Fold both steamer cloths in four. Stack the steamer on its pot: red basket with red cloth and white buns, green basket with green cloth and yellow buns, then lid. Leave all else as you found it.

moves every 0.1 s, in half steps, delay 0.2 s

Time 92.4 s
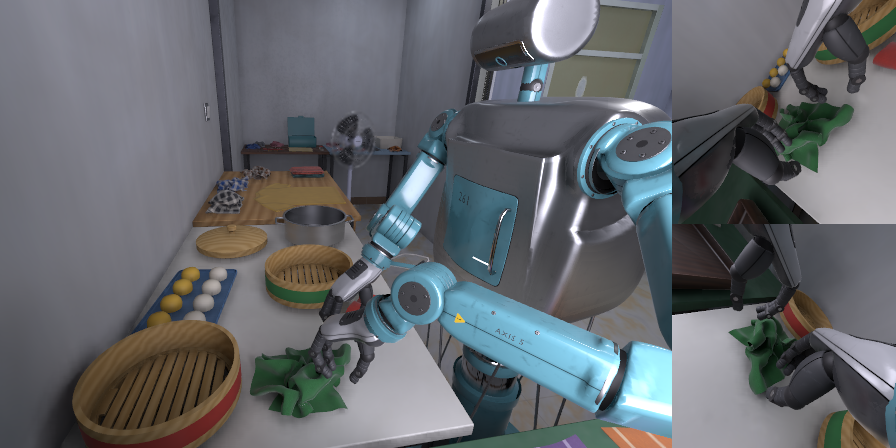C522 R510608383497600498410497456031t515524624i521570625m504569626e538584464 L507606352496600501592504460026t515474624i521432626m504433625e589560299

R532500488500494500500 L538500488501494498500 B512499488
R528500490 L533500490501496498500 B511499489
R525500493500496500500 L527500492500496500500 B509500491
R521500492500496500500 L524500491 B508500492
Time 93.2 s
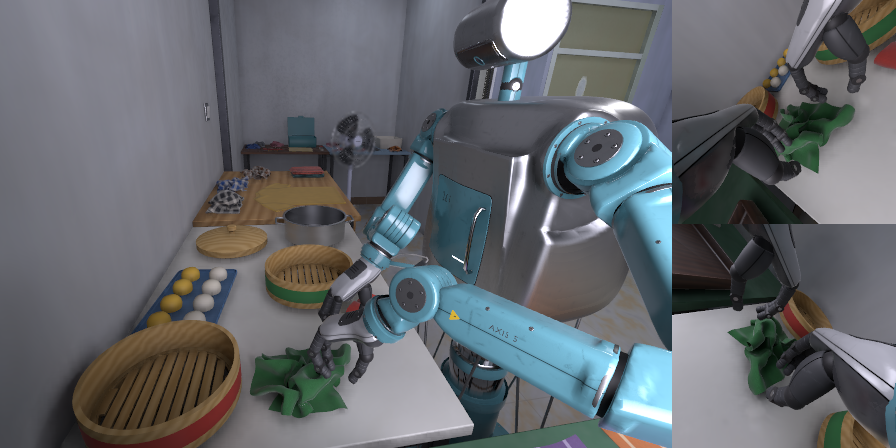C522 R510608383497600498410496456031t515524624i521570625m504569626e536586464 L507606352496600501592504460026t515474624i521432626m504433625e584556292

hold
hold
hold
hold
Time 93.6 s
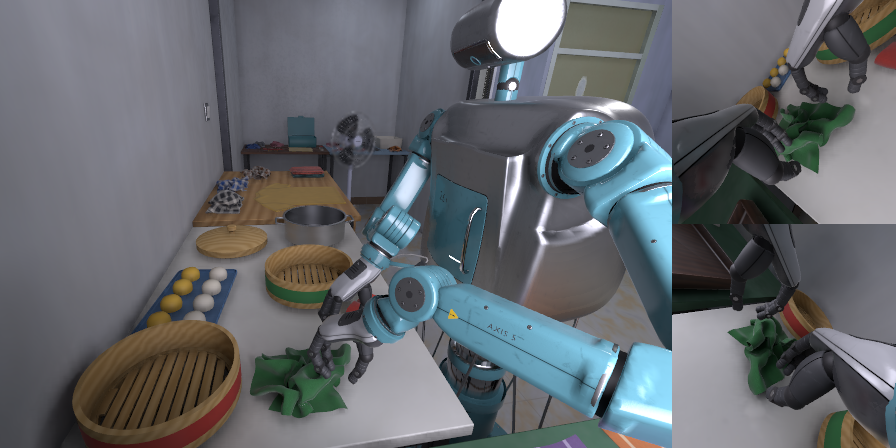C522 R510608383497600498410496456031t515524624i521570625m504569626e535586464 L507606352497600501592504461026t515474624i521432626m504433625e584555292

R502502501 L500504500
R504506502 L500508500
R506510502 L501514503
R506514502 L500518504
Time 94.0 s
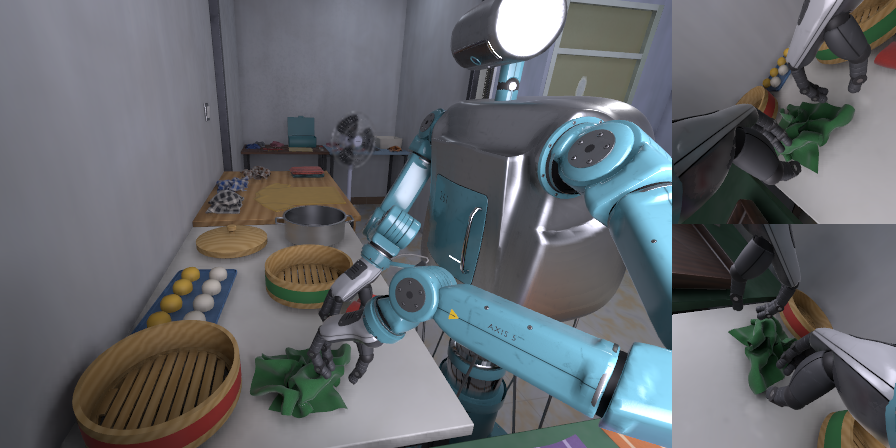C522 R510609383497600498410496456031t515524624i521570625m504569626e536586464 L507607352497600501592504461026t515474624i521432626m504433625e584555292

R508520501 L500524504
R510524502 L501530503499502502500
R509528504 L501534503
R506532502499500502500 L501536503
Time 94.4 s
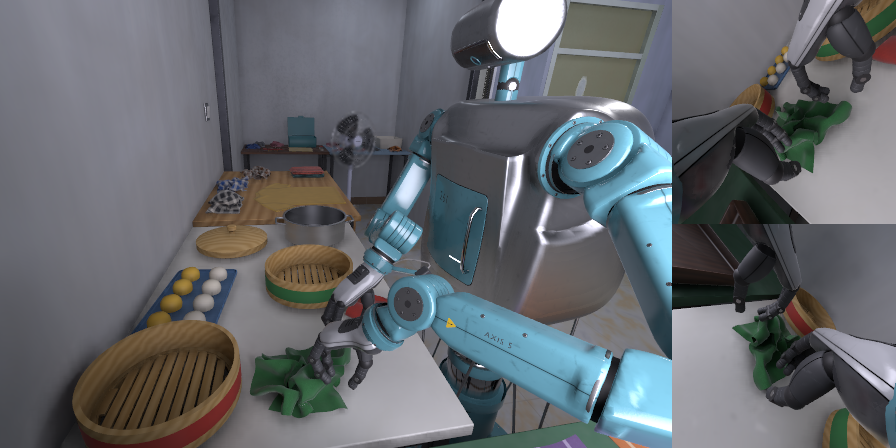C522 R512612383497600498410496456031t515524624i521570625m504569626e537587465 L507611353497600501592504460026t515474624i521432626m504433625e584557293

R504532502 L501536503
R502530501 L500534500
R500526500 L500528500
R500522500 L500522500
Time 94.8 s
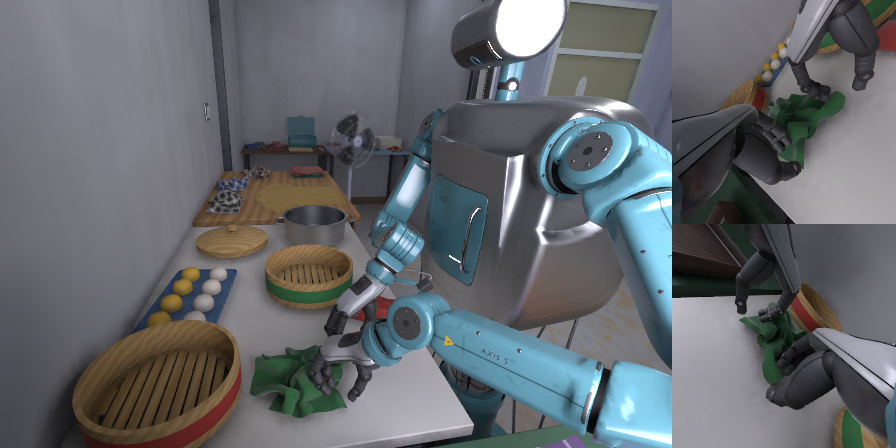C522 R513618384496600498411496456031t515524624i521570625m504569626e539589467 L507618353496600501591504460026t515474624i521432626m504433625e585560294

R500516500 L500514500
R500512500 L500510500
hold
L500502500
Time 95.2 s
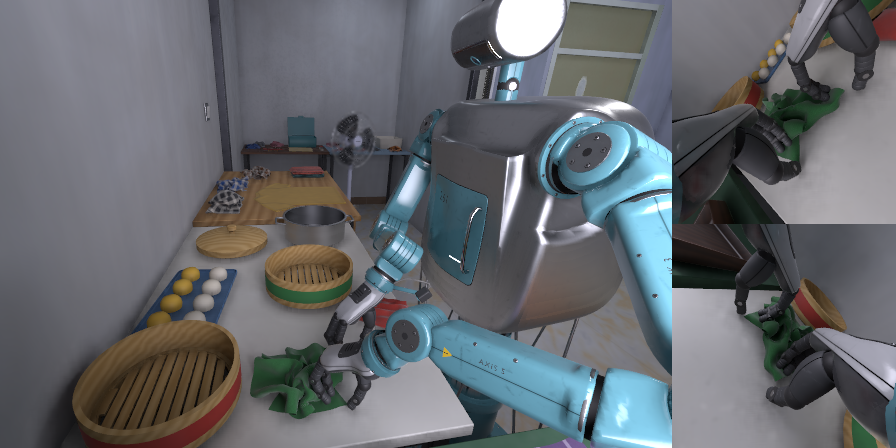C522 R513622384496600498410495456031t515524624i521570625m504569626e541590468 L507622353496600501591504460026t515474624i521432626m504433625e585562295

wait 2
Rt500504500i500495500m500494500 Lt500496501i500506500m500505500
hold
Rt500505500i500495500m500494500 Lt500495500i500507500m500505500
Rt500505500i500495500m500494500 Lt500493500i500507500m500505500
Ri500495500m500494500 Lt500493499i500507499m500505500
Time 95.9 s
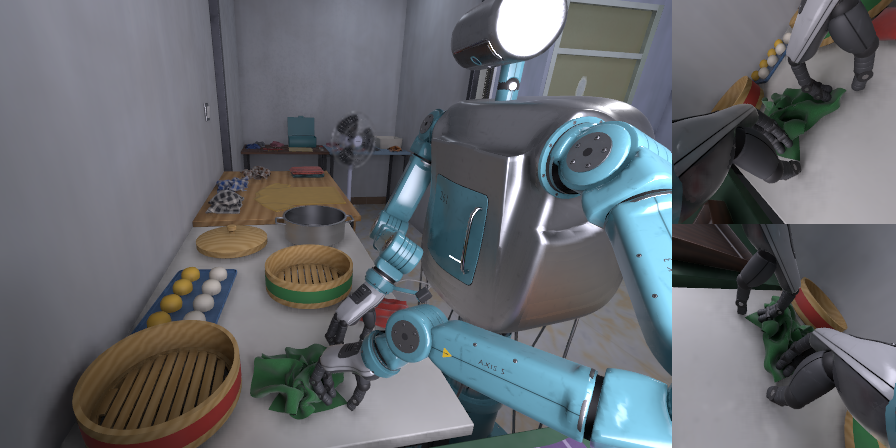C522 R513622384496600498410496456025t515526624i521567625m504565626e541590468 L507622353496600501591504460022t515473625i521436626m504436625e585562296

Rt500505500i500495500m500494500 Lt500494500i500507500m500505500
Rt500505500i500495500m500494500 Lt500494500i500506500m500505500
Rt500505500i500495500m500494500 Lt500495500i500506500m500505500
Rt500505500i500495500m500494500 Lt500493500i500507499m500505500
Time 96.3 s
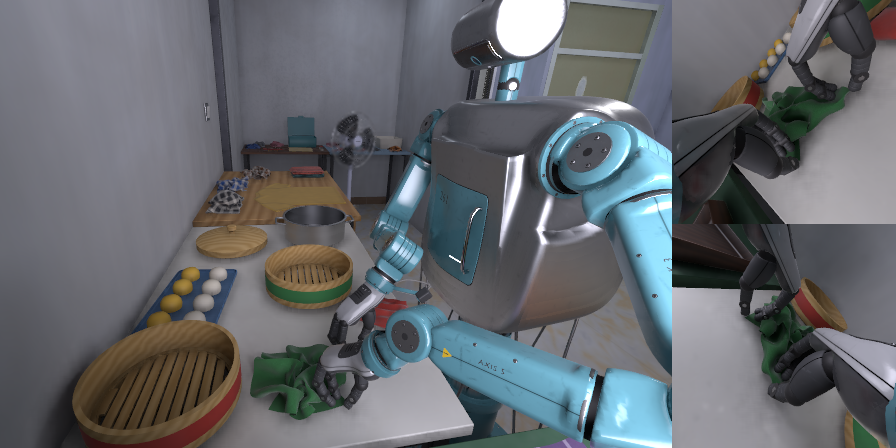C522 R513622384496600498410496456015t515529624i521561625m504558626e541590468 L507623353496600501591504460008t515466625i521444626m504442625e585562296

Rt500506500i500494500m500494500 Lt500493499i500506498m500506499
Rt500506500i500494500m500494500 Lt500493500m500506500
Rt500506499i500494499m500495499 Lt500492499m500505500
Rt500507499i500494498
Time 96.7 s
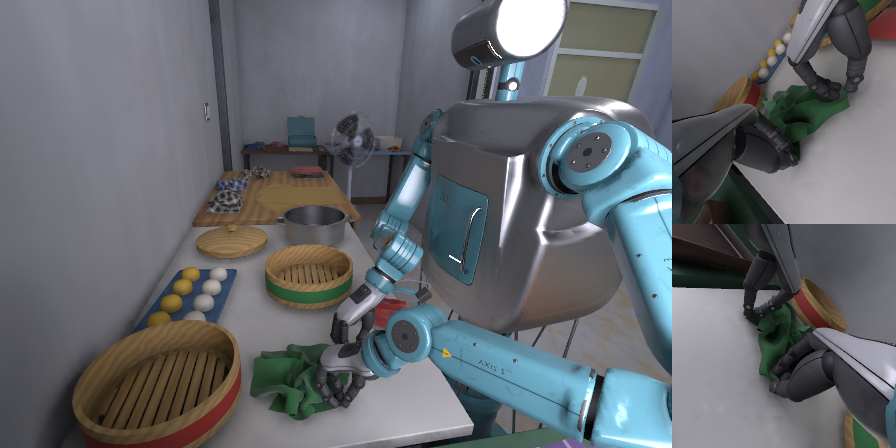C522 R513622384496600498410496456003t515534625i522555626m504551626e541590468 L507622353496600501591504460000t515462625i521451625m504448625e585562296

Rt500507499 Lt501491497i499504499m500502499
Rt501507498i499497499m500497498 Lt502481493i498511496m501505497
Rt502516494i498490496m501494497 Lt503472487i498518492m501508495
Rt503526489i497483493m501492496 Lt504471486i498520491m501509495
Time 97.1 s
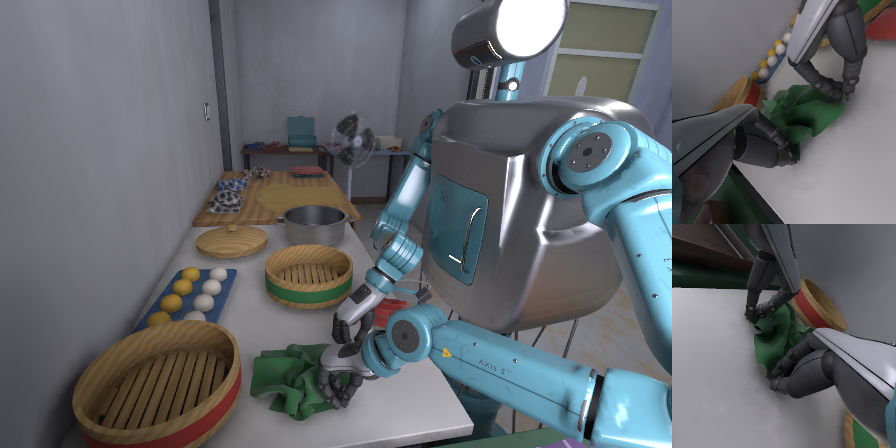C522 R513622384496600498410495456000t515538625i522550625m504548626e541590468 L507622353496600501591504460000t515459626i522450626m504452626e585562296

Rt504528487i498481491m501492495 Lm500509495
hold
hold
Lt505473487
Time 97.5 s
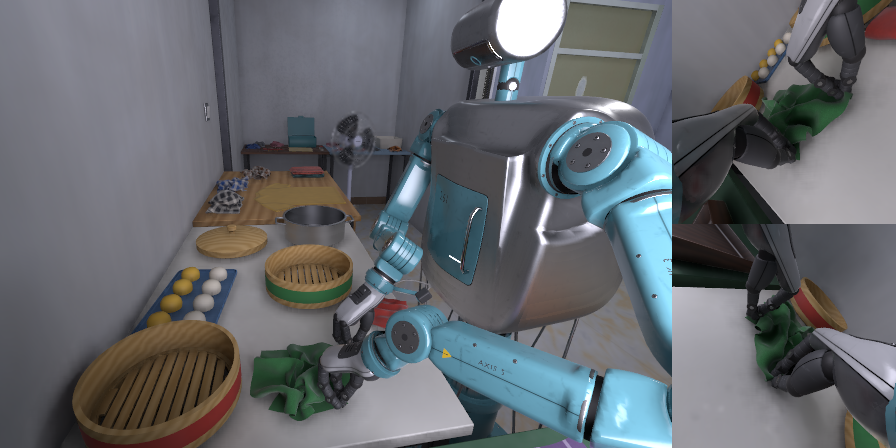C522 R513623384496600498410496456000t515541624i522549625m504544624e541590468 L507623353496600501591504460000t514457625i521451625m505453625e585562296

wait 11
L500496500t505477490i498515493m502505497
L500492500500502500500t503494496i500502498m501495499
L500490500t502513500i500485501m500485501
L499492502501502498500t502516501i499485500m499478502
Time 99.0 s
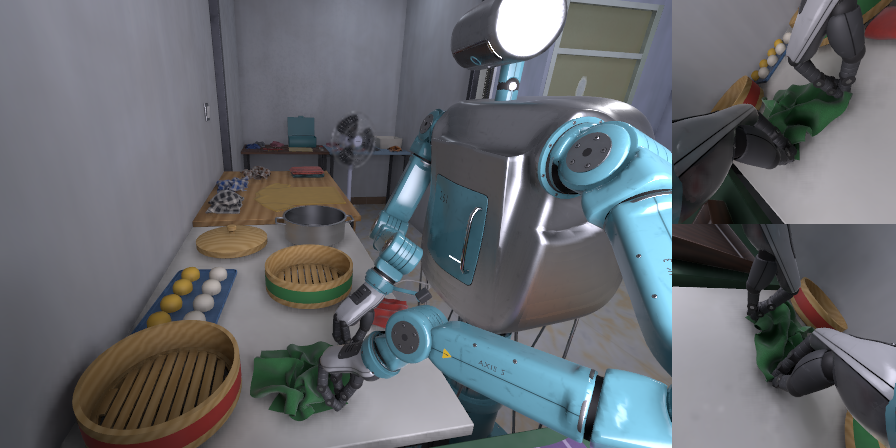C522 R513623384496600498411495456000t514542624i520550625m504544624e541590468 L507623353496600501591504460000t513456624i521451625m503454625e585562296

L499492502501502498500t501518501i501484500m501484501
Lt500512501i499490500m501490500
L500498500499502497500i499494500
L499498502499504497500t500503500
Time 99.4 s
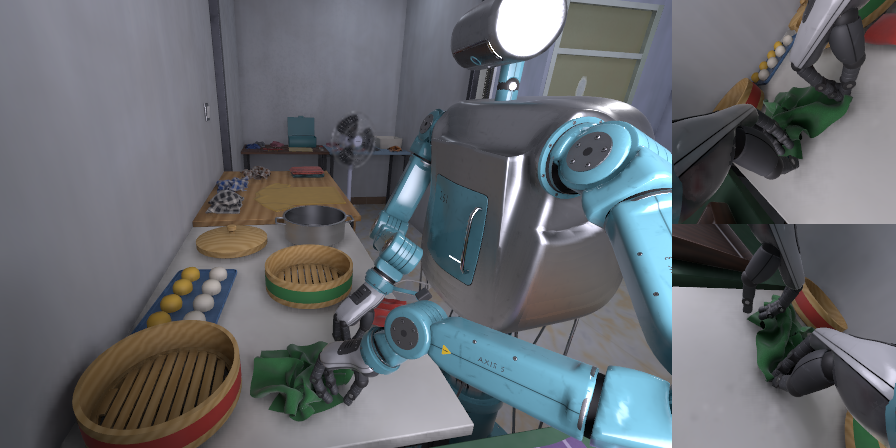C522 R513623384496600498411495456000t514542624i520550625m504544624e541590468 L507621353497600502591504458019t515469625i522437625m503434626e585561295

hold
L499500502498502499500
L499500502499502497500
L499498502499504497500
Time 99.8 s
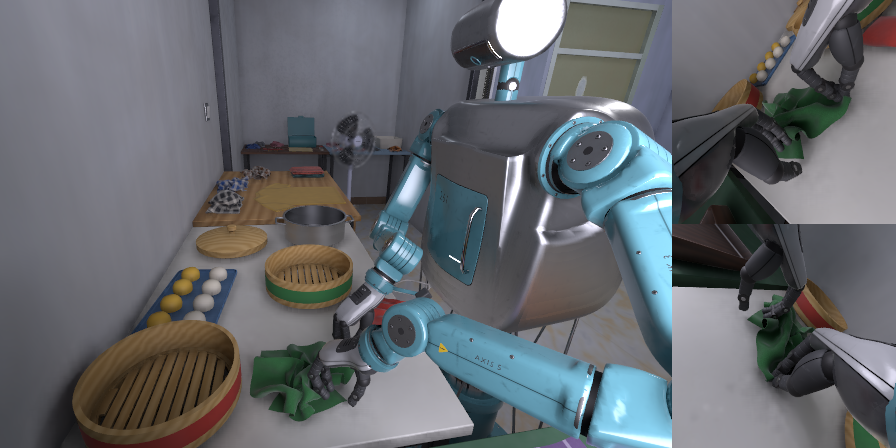C522 R513623384496600498411495456000t514542624i520550625m504544624e541590468 L507620354498600501590502457030t515475625i521431625m504431626e584561295

hold
L500500500
hold
hold
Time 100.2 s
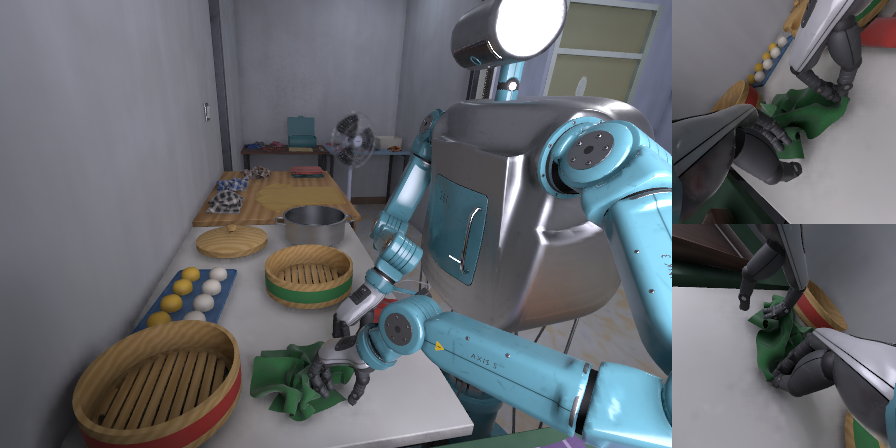C522 R513623384496600498411495456000t514542624i520550625m504544624e541590468 L507620354499600500589501455030t515475625i521431625m504431626e583561295

L499500502500496500500
L501500503500490500500
L502500505500486500500
L501502507500482500500
L501502507500480500500
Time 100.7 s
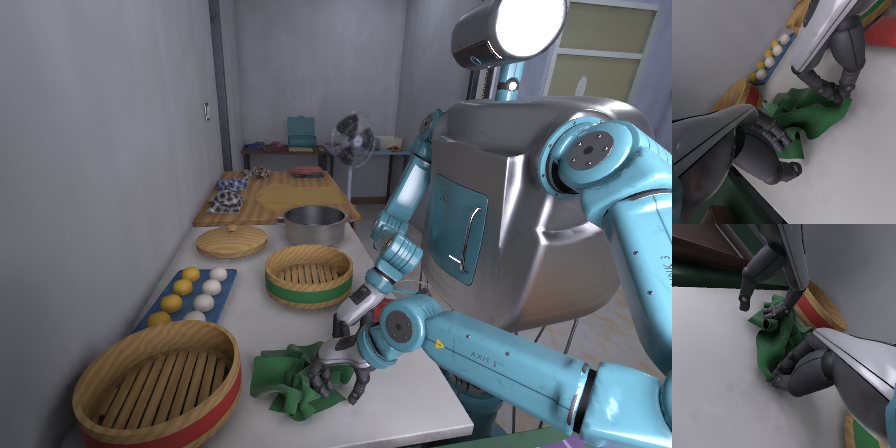C522 R513623384496600498411495456000t514542624i520550625m504544624e541590468 L507620354499600500591501459030t515475625i521431625m504431626e583561295

L501504507501478498500
L500504504500480500500
L500506504500484500500
L501512503498490499500
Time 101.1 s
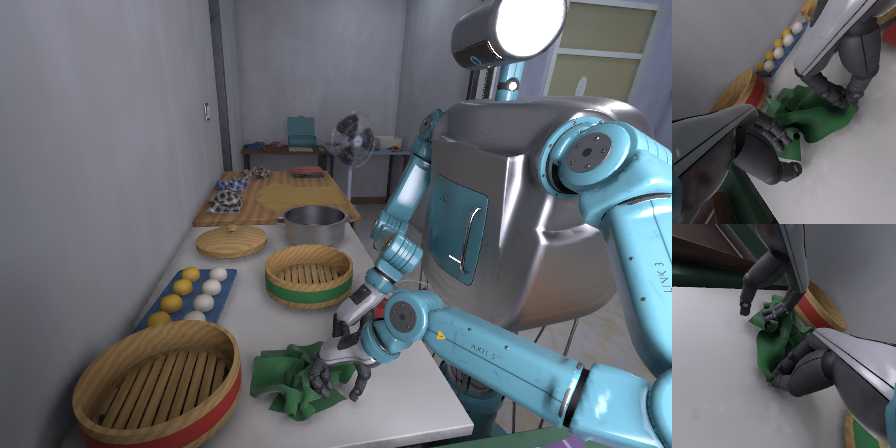C522 R513623384496600498411495456000t514542624i520550625m504544624e541590468 L507621356500600501596500472030t515475625i521431625m504431626e584565298

L501516503498494499500
L501512503500496500500
hold
hold
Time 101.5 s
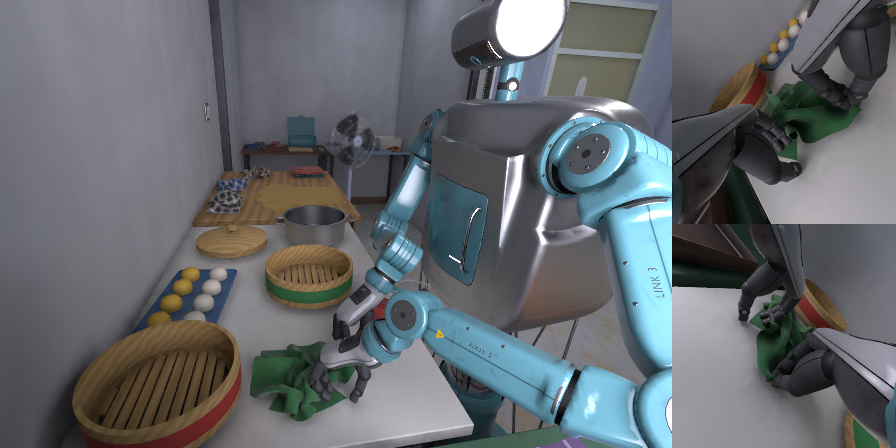C522 R513623384496600498411495456000t514542624i520550625m504544624e541590468 L507623356500600500598500479029t515476625i521431625m504431625e584568300

Lt500496500i500502500m500503500
Lt500494500i500504500m500505500
L500504500i500504500
Lt500494500i500504500m500505500
Lt500494500i500504500m500505500
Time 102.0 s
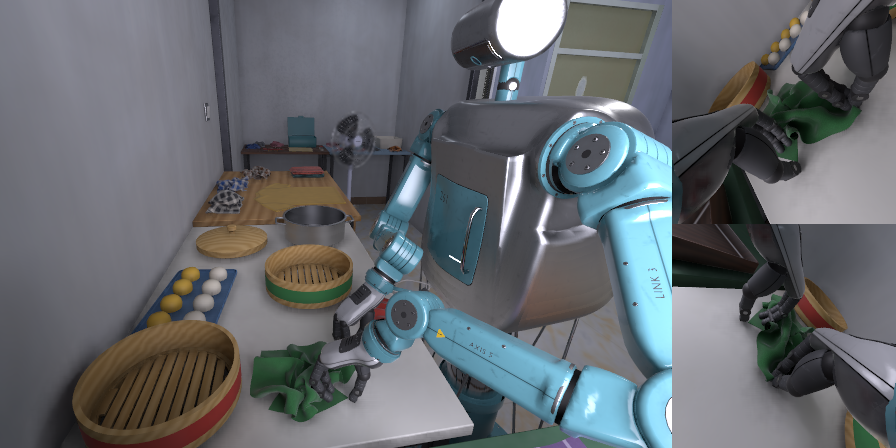C522 R513623384496600498411495456000t514542624i520550625m504544624e541590468 L508623356500600500598500480024t515473625i521434625m504434625e584569300

Li500504500m500505500
Lt500493499i500505500m500505500
Lt500493499i500505500m500505500
Lt500493499i500505500m500505500
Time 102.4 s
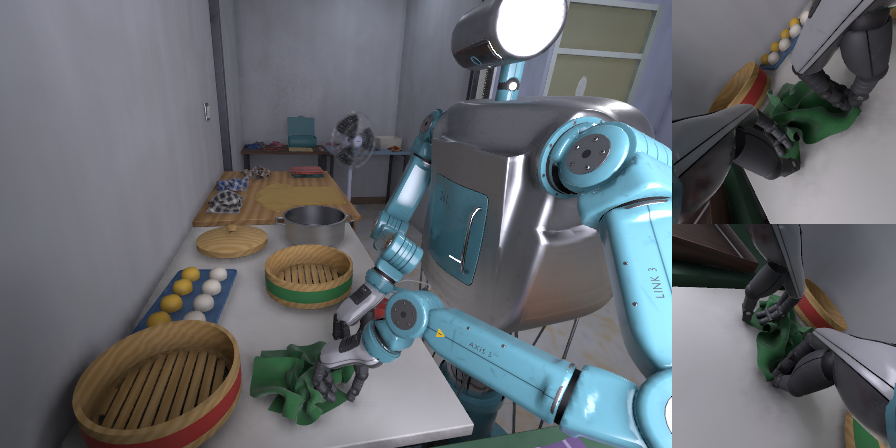C522 R513623384496600498411495456000t514542624i520550625m504544624e541590468 L508623356500600500598500480015t515469625i521439625m504440625e584569300

Lt500495500i500505500m500505500
Lt500496500i500505500m500505500
Lt500496500i500505500m500505500
Lt500495500i500505500m500505500
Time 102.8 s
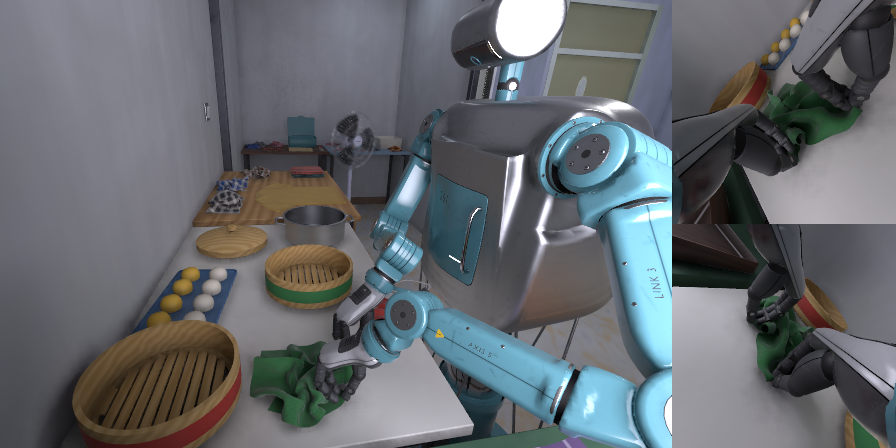C522 R513623384496600498411495456000t514542624i520550625m504544624e541590468 L507623356500600500598500480002t515462624i521445625m504446625e584569300

Lt500494500i500505499m500505500
Lt500494500i500506499
Lt501493500
Lt501492497i499506498m501503499
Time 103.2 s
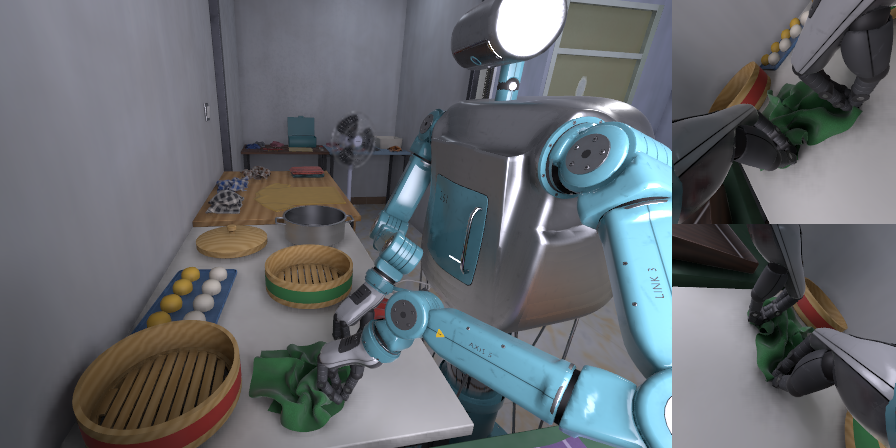C522 R513623384496600498411495456000t514542624i520550625m504544624e541590468 L507623356500600500598500480000t514459625i521450626m504452626e584569300

Lt502480493i498514495m501506497
Lt504470487i497520491m501509495
Lt504468486i498521490m501509495
hold
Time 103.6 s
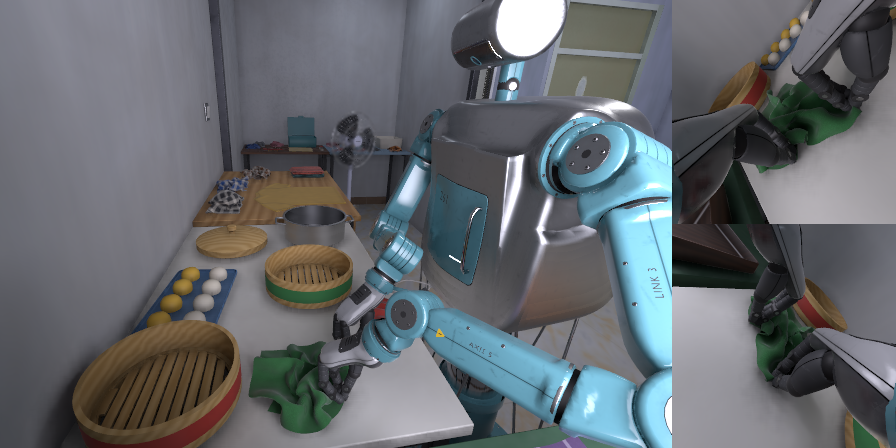C522 R513623384496600498411495456000t514542624i520550625m504544624e541590468 L507623356500600500598500480000t514458625i521451625m504454625e584569300

hold
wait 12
R497496501 L499498497
R497492501 L499492497
R495484502 L499484497501500503500
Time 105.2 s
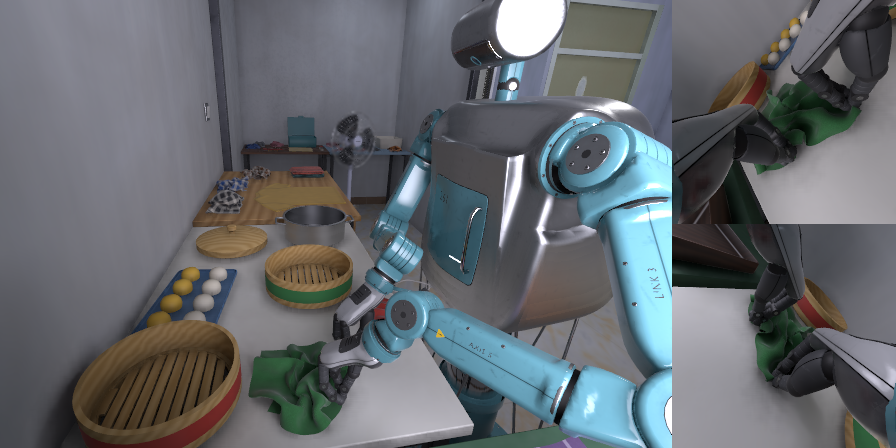C522 R513623384496600498411495456000t514542624i520550625m504544624e541590468 L507623356500600500598500480000t513455625i521452625m503455625e584569300

R495478502 L501478498500498504500
R494474504500498500500e485492500 L501474498
R497476503 L499474497501498503500
R497480503 L497480497t502502500i500498501m501495501
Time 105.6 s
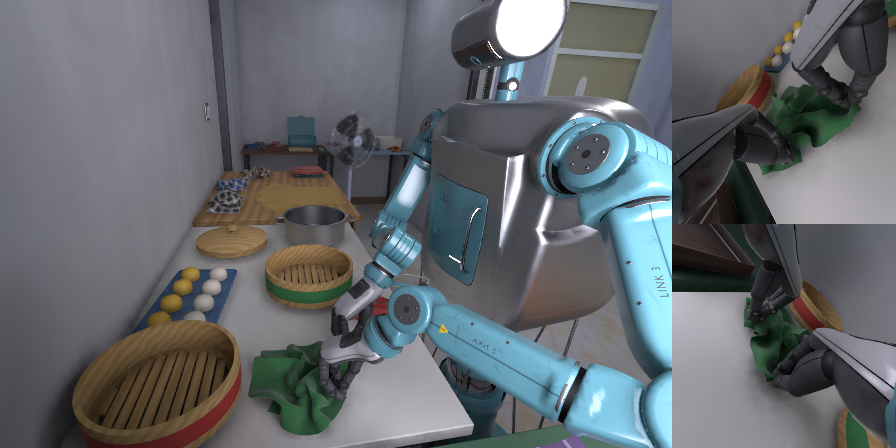C522 R512619384496600498411495455000t514542624i520550625m504544624e540589468 L507619356498600500598502481000t513455625i521452625m503455625e584568300

R497486501 L499486497
L500492500499500502500m501496500
hold
Lt501497499i500503499
